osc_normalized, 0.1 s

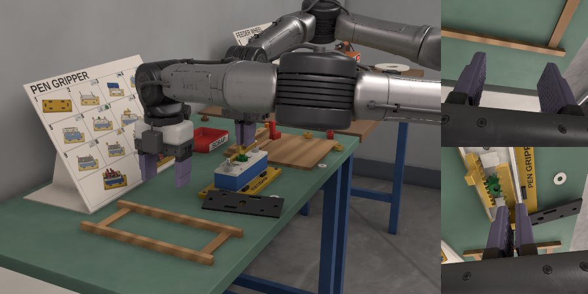R 534 -90 124, -1 0 -100, -95 31 1, 7. L 645 189 138, 0 0 -100, -95 31 0, 62. Base. Camera 379 1118 518, 16 -93 -32, -99 -17 0

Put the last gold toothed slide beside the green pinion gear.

[0.000, 0.000, 0.000, 0.000, 0.000, 0.000, 1.00, 0.000, 0.000, 0.000, 0.000, 0.000, 0.000, -0.31, 0.000, 0.000, 0.000]
